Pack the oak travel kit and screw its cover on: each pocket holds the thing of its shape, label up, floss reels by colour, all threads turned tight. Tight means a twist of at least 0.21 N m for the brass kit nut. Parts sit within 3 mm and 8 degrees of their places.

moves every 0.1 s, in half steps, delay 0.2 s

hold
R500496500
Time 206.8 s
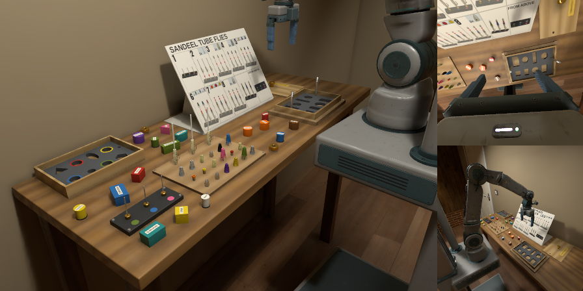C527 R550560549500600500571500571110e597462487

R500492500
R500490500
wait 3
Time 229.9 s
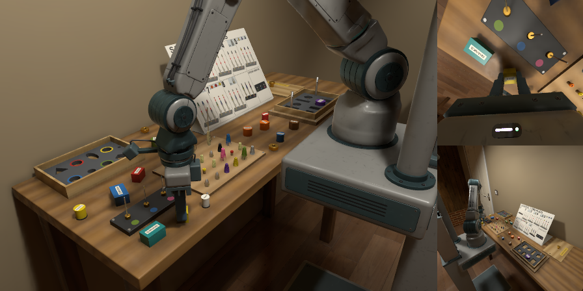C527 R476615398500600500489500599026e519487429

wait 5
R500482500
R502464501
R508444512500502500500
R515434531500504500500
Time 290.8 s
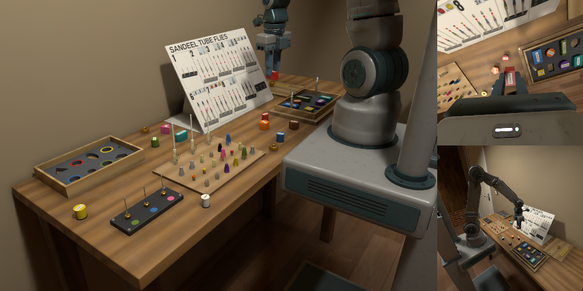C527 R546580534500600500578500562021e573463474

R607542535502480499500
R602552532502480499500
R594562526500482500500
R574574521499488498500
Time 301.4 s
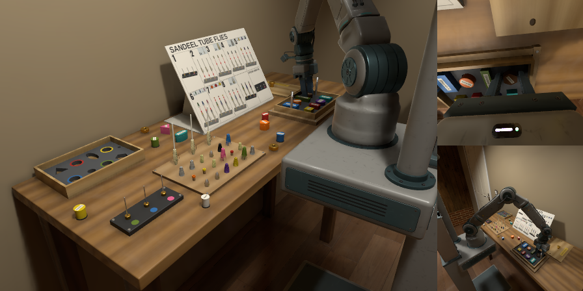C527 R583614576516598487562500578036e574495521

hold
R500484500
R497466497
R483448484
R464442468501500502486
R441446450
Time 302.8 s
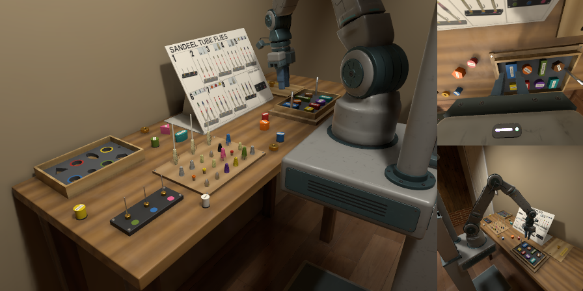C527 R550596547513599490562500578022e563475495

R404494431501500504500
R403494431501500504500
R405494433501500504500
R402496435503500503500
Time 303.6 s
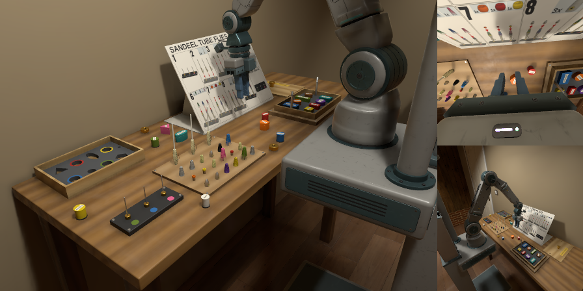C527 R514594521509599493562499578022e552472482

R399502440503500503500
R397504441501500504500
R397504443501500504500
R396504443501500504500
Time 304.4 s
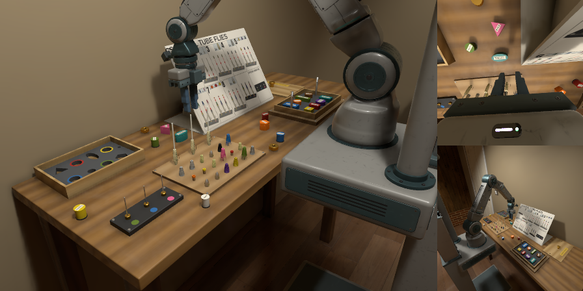C527 R473595496505600497563499578022e533478474

R394510452501500504500
R394514452501500504500
R394516454504500505500
R404520458
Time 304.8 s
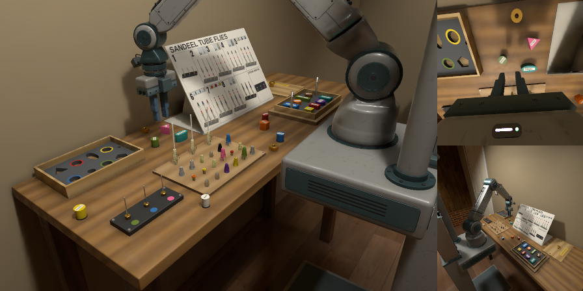C527 R451597486503600498563500578022e521487469

R416524465503500503500
R437532476
R461536486
R481530493
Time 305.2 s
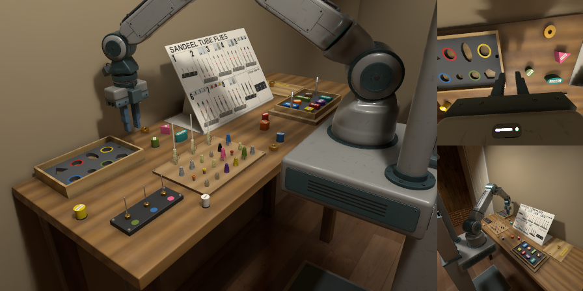C527 R431602477501600500563499578022e507501464

R494520500
hold
hold
R500500500
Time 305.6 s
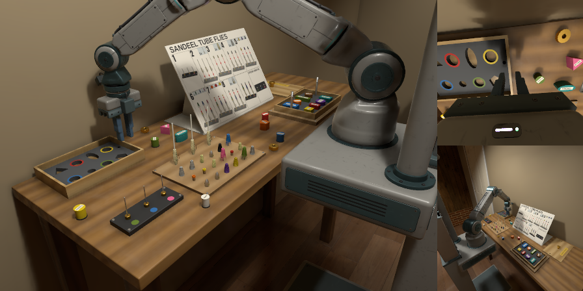C527 R429607476501600500563500578022e504505464

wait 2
R502510499
R502522499
R499530498
R499528498
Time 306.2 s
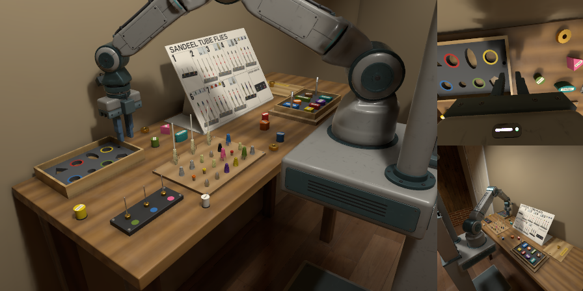C527 R429608476500600500563500578022e504506464

R500522500
R501514502
hold
R500502500
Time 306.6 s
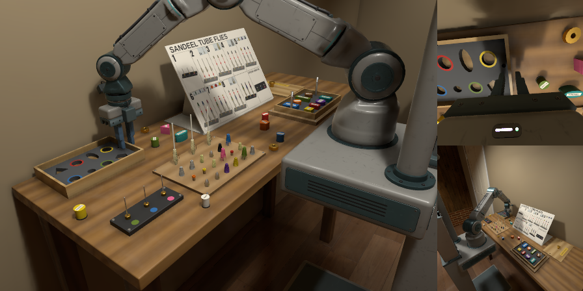C527 R429613476500600500563500578022e502508464

R502500499500500500478
hold
R500500500
hold
hold
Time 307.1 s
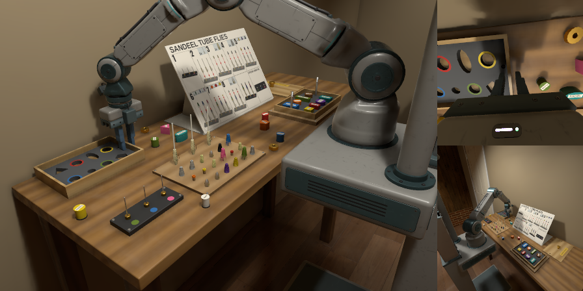C527 R429614476500600500563500578022e502509464

hold
hold
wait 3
R500486500
R500470500
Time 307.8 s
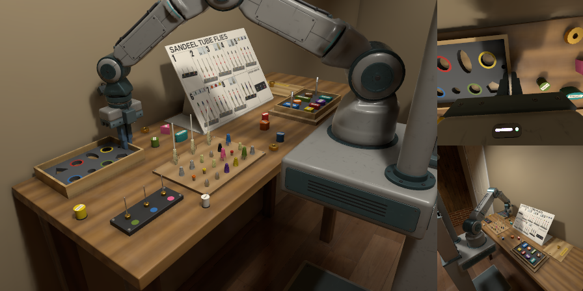C527 R429614476500600500563500578006e502509464

R500442500
R504420501497500503500
R516400506
R532394512
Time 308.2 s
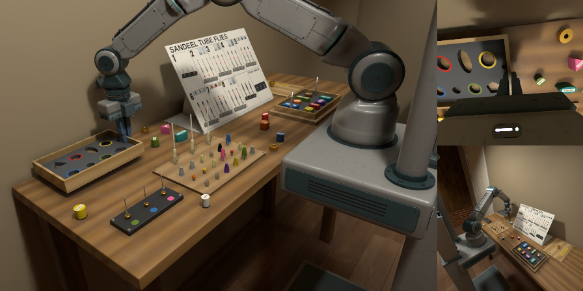C527 R429607476501600501563499578006e503506463

R553398521
R571408526
R586422533
R593432537
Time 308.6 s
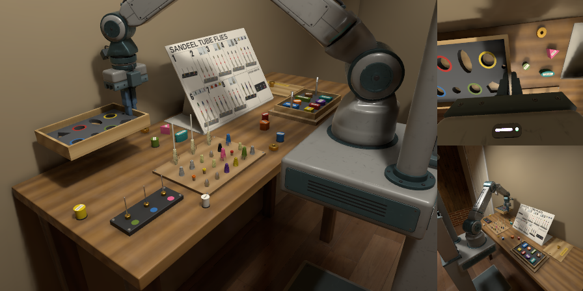C527 R437587479500600500562500578006e513493464

R598444542
R601450545
R604460546
R606464548499500502500
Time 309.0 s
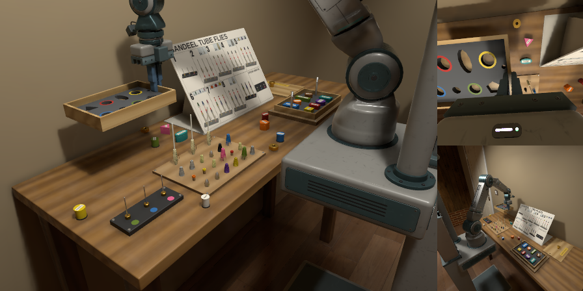C527 R455574487500600500562500578006e529478465

R607470550
R607472552
R608478554
R608482554
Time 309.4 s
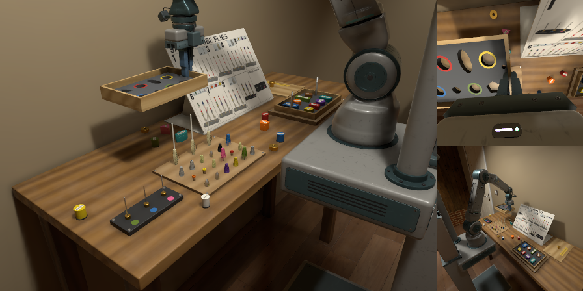C527 R477567497499600500562501578006e546468465

R606484556
R606486556
R604490557
R605494559
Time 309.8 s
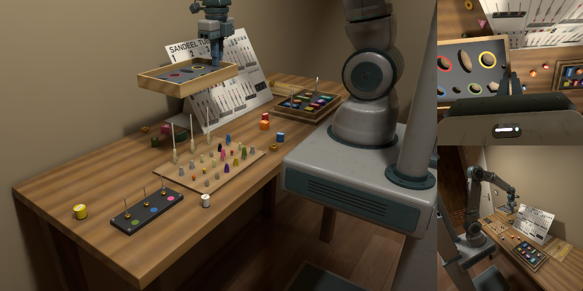C527 R498564508499600500562501578006e560463463

R604496561
R604498561
R604500561
R602502563
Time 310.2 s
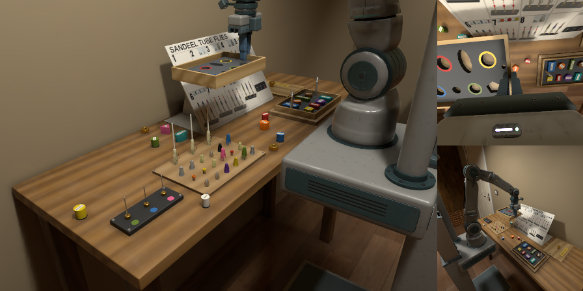C527 R519563520499600500562501578006e568461462

R603504565
R601506566498500501500
R601506566
R599508566
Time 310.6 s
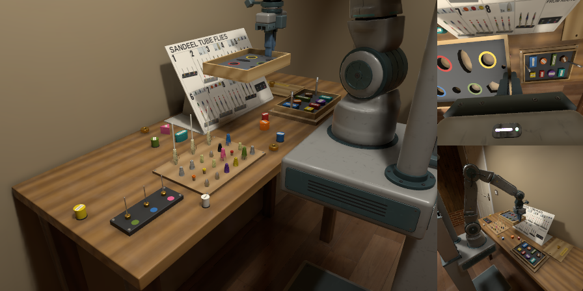C527 R543564535499600499562501578006e573461466

R597510567
R597512569
R597516569
R596518569
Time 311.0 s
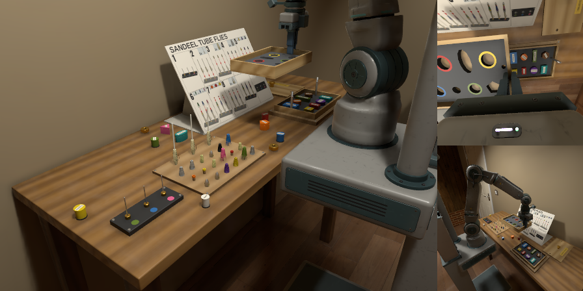C527 R560566547499600499562502579006e573463472

R594522570
R592528570
R590536571
R585544568
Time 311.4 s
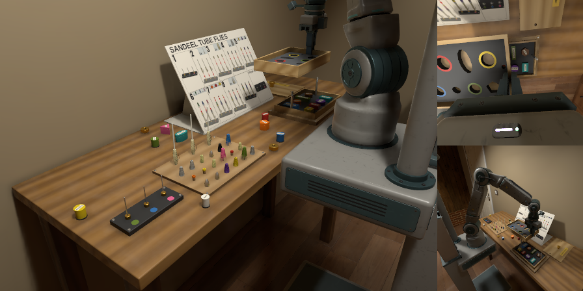C527 R581571564499600499562502578006e576469489

R569554556
R551560542
R527558524
R511550509
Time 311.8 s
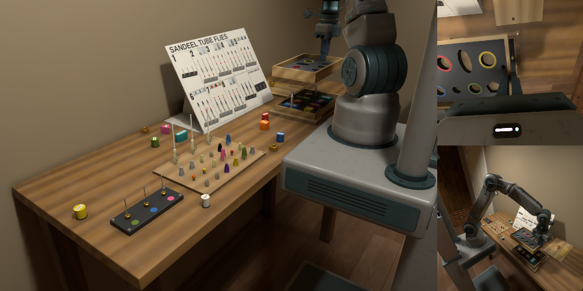C527 R595580575499600499562502578006e579475500

R500534500
R498518499
hold
R499500498497500503500
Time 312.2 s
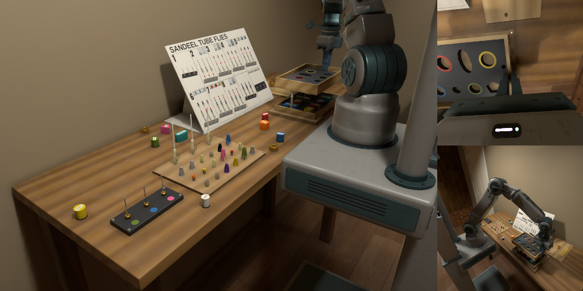C527 R597589577499600499562501578006e580481507

hold
hold
hold
R498500501498498501500
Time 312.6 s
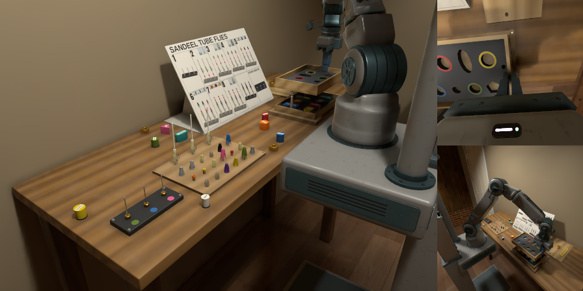C527 R597590577498600498562502578006e581481508

R498504501500498500500
R498506501
R500506500
R500506500
R500508500
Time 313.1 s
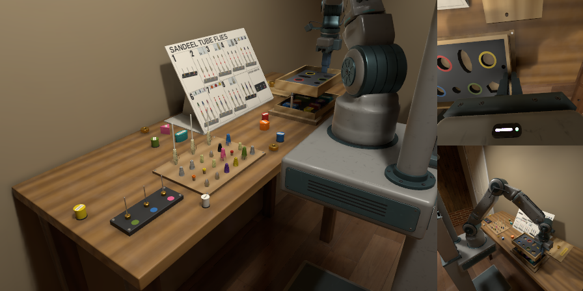C527 R597591578499600499561501579006e580482508

R499508498
R499510498
hold
hold
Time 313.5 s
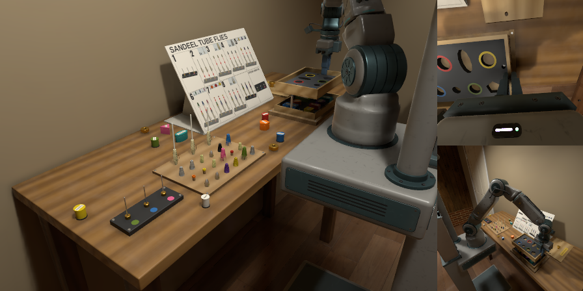C527 R597593578499600499561501579006e580482509

hold
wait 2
R500512500
R499528498
R499542498
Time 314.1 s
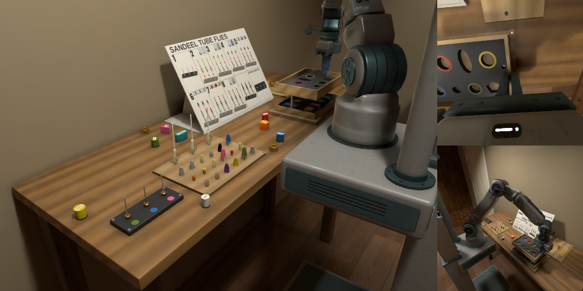C527 R597594578499600499561501579006e580483510

R499544498
R500538500
R499530498
R500518500
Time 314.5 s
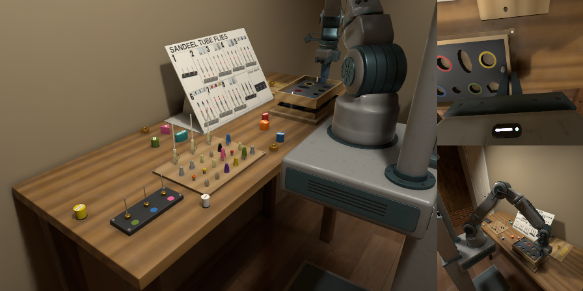C527 R597602578499600499561501579006e581486513

R499510498
hold
hold
R500502500500500500510
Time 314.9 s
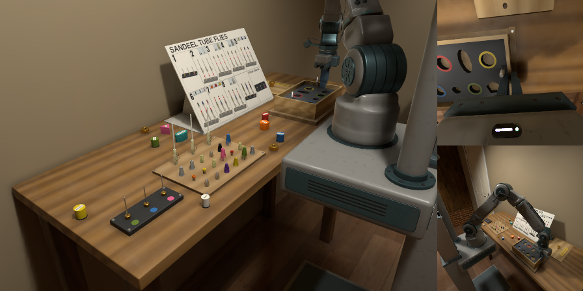C527 R597606578499600499561502579006e581488515

hold
hold
hold
hold
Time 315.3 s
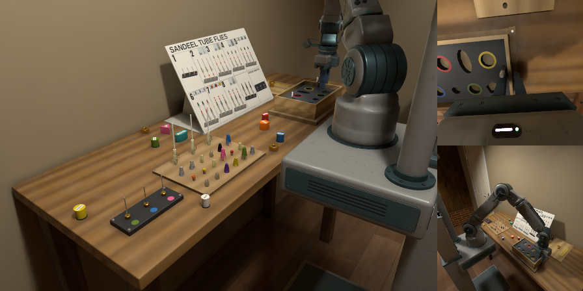C527 R597606578499600499561501579016e581488516

hold
R500482500
R499464496
R489444484499502498500
R478438465499502498526
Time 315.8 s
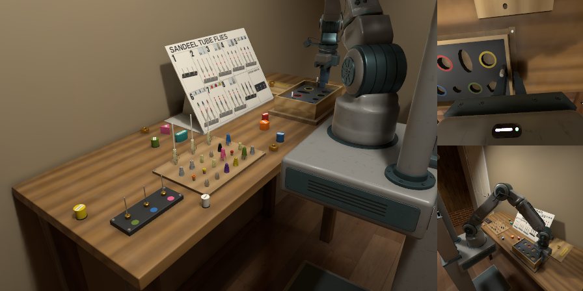C527 R597604578499600499561501579016e581488515

R461442440497502497500
R449454419496504495500
R440468409496504495500
R437476405495504495500
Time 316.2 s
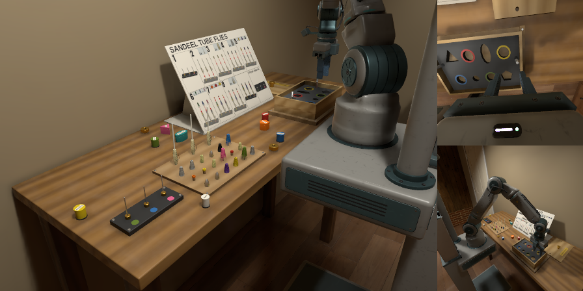C527 R592592569501600498563501578042e578479506

R439484405495504495500
R436488403495504495500
R436492403495504495500
R436494403495504495500
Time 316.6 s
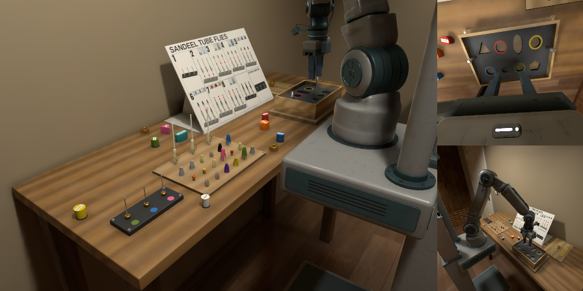C527 R580588550505600496565500576042e572470490

R436500403495504495500
R436502403495504495500
R438506403495504495500
R438510403495504495500
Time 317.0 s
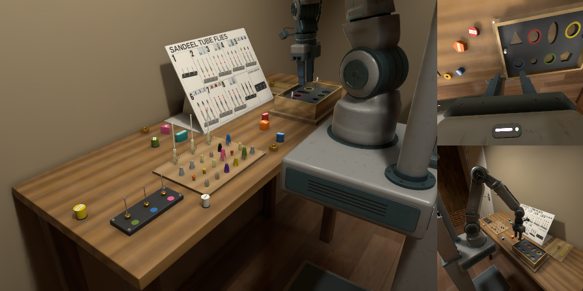C527 R567587530508599493567500574042e570465477

R436516403495504495500
R437522405495504495500
R439532407495504495500
R443540412493504498500
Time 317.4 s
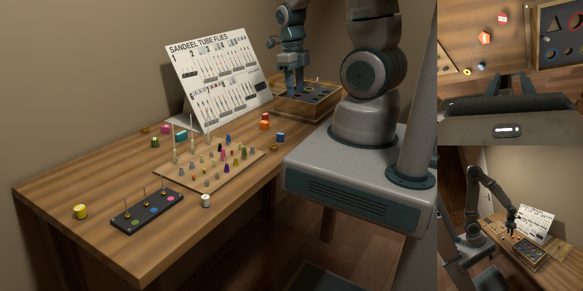C527 R555590510512599490569499572042e569462468

R452552424495504497500
R463560442
R476560465498502499500
R489552484
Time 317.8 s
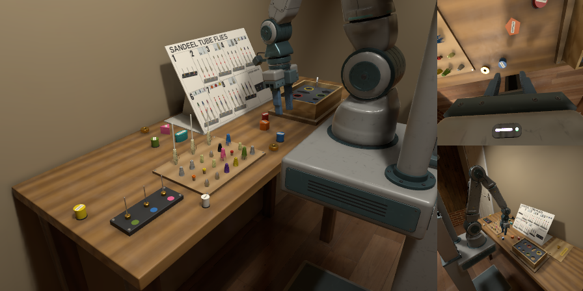C527 R544599493515598486571499570042e562463467

R497538497
R500524500
R500510500
hold
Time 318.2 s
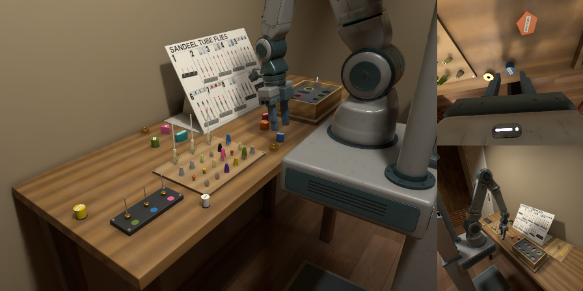C527 R542608490515598485572500570042e552468473

hold
R500508500
R500518500
R502526499
R500524500
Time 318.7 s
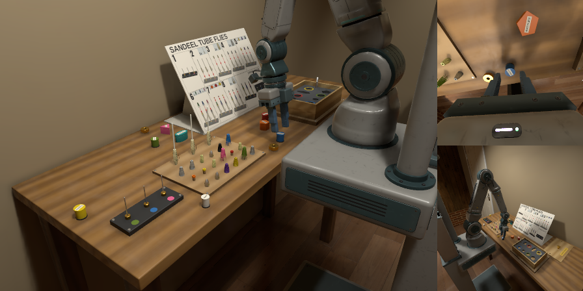C527 R542610490515598485572500570042e550469475

R500518500
R501510502
R500506500
R500502500
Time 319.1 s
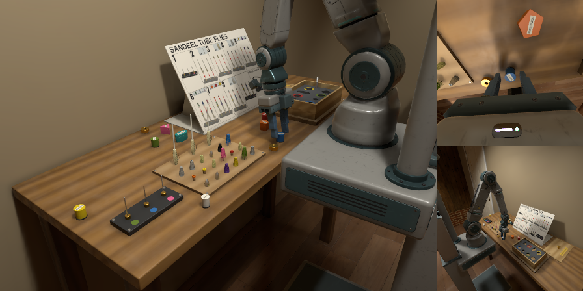C527 R542615490515598485572500570042e546473479

R500500500
R500500500500500500460
R500500500500500500460
R500500500500500500476
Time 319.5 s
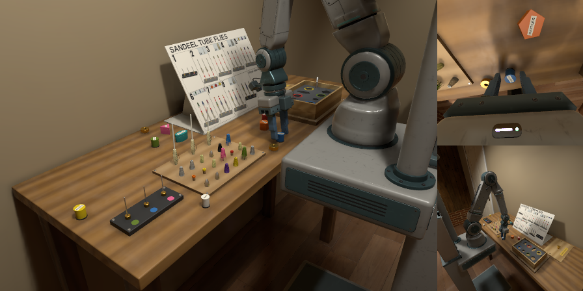C527 R542615490515598485572500570042e546473479

hold
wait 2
R500484500
R500466500
R503442503
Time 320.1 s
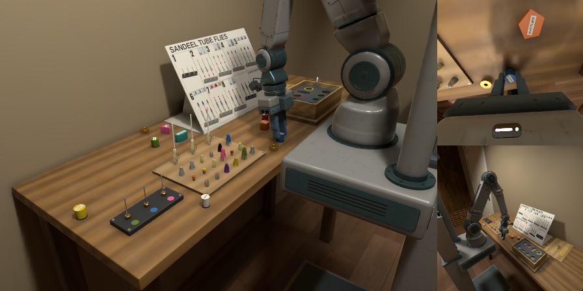C527 R542615490515598485572500570024e546473479

R507428511500502500500
R517418524500506500500
R530418542500510500500
R543430559500514500500
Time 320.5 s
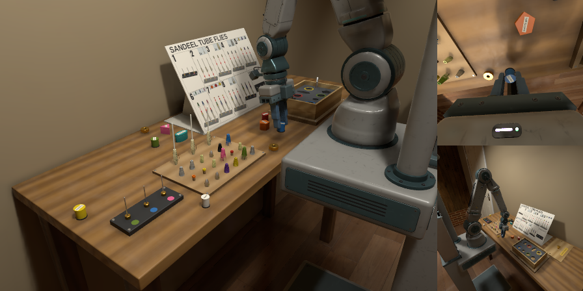C527 R543605491514598485572500570024e555467471

R550446571499518498500
R557466580499520498500
R560478585499520498500
R563492587500522500500
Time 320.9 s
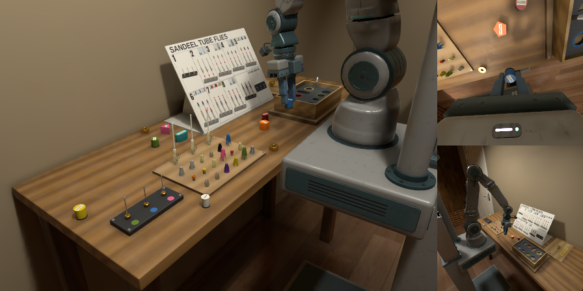C527 R550590501513598484578500563024e567462465

R561502587500522500500
R560512585500520500500
R560520583501520498500
R553530575501518498500
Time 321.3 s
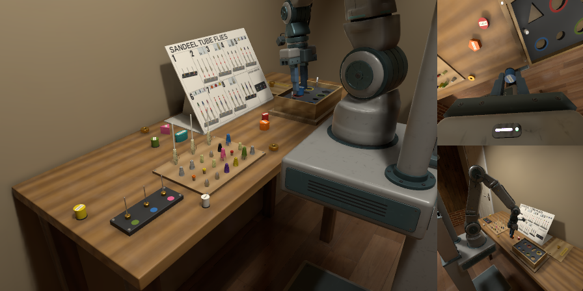C527 R562588519510598482587501550024e568464473

R543540561502514499500
R526546536500508500500
R512546515500504500500
R501534504
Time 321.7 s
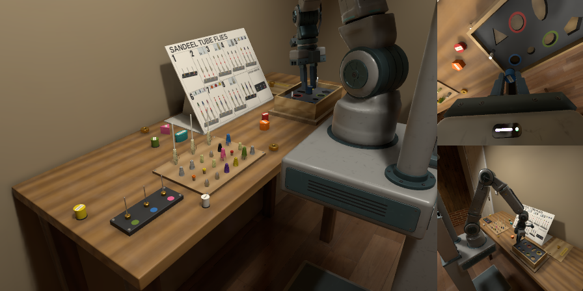C527 R573593534508598480592500539024e566470488

R500522500
hold
hold
hold
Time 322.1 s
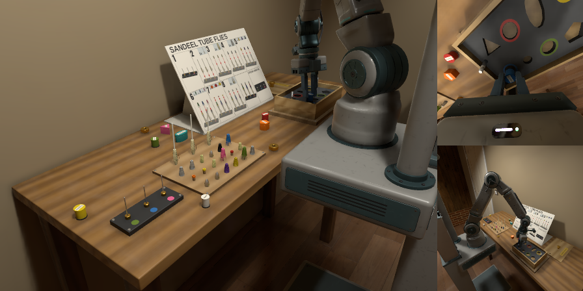C527 R574601536508598480593500537024e564474494

R501502502
R501504502
R501506502
R500508500
R500512500
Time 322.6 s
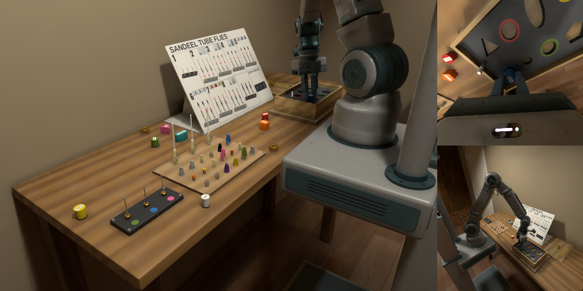C527 R574602536508598480593500537024e564474495

R498516501
R498514501
R500510500
hold
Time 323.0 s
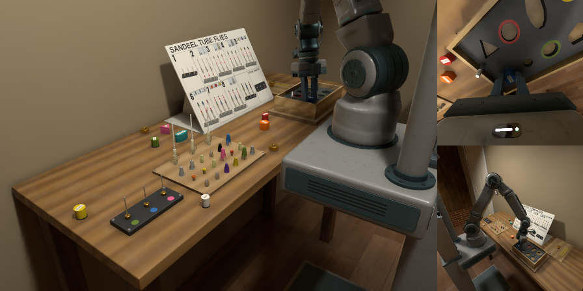C527 R574604536508598480593500537024e564475497

hold
R500500500500500500510
R500500500500500500509
hold
